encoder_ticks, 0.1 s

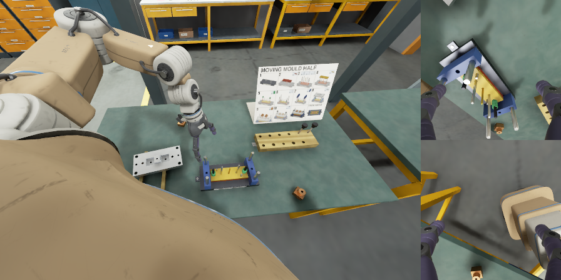R joints 111 71 -119 122 -78 1 -20, 288 -419 172, 0 0 -100, -94 34 0, 123, tips 0 -70 146, 0 69 147. L joints 96 52 -107 126 -62 -4 -7, 318 231 161, 6 -26 -96, 98 19 1, 122, tips 0 69 146, 0 -69 147. Torso joints 616. Base. Head 35 55. Camera 75 41 635, 47 33 -82, 58 -82 0
3311,2856,692,3438,1157,2056,1815,123,0,-70,146,0,69,147,3137,2637,830,3485,1343,2008,1968,122,0,69,146,0,-69,147,616,0,0,2048,2449,2673

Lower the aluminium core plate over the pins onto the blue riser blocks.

3311,2855,692,3438,1157,2055,1816,123,0,-70,146,0,70,147,3121,2716,804,3557,1312,1941,2045,123,0,70,146,0,-69,146,616,0,0,2048,2449,2673
